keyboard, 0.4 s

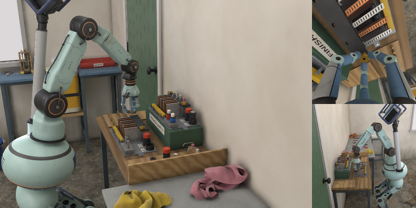R -143 682 1864, 1 100 0, -75 1 66, 21, tips 0 -17 147, 16 10 146, -17 10 146. Base. Camera 782, 0 33 94, 100 1 0

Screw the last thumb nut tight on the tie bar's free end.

> f10 x15 index 0 -1 -1 middle 0 -1 -1
